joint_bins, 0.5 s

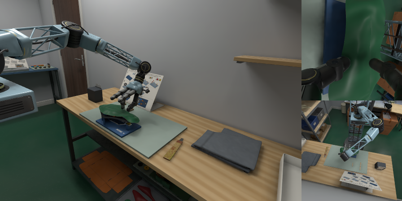R joints -26 78 -63 86 47 89 134, 643 -129 118, -58 2 -81, -81 2 58, 34, tips 0 -15 176, 30 125 157, 0 42 178, -30 124 157. Torso joints 584. Base. Camera -36 -726 514, 79 50 -36, 55 -84 4

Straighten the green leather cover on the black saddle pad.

126 128 129 134 128 125 127 57 128 128 128 128 128 128 128 128 128 128 128 128 128 128 128 128
